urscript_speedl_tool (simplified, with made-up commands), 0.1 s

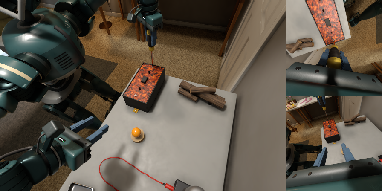R -177 367 156, 39 57 72, 87 1 -49, 46. L -8 375 541, 0 100 1, -52 -1 85, 33. Base. Camera 628, -9 82 56, 99 11 0

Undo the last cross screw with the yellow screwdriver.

right: speedl(in_tool([0.000, 0.000, 0.000, 0.00, 0.00, 0.00]), a=5)
right: rq_move(148)
left: speedl(in_tool([-0.003, -0.013, -0.004, -0.01, 0.02, 2.22]), a=5)
left: rq_move(255)
set_base([0.000, 0.000, 0.00])
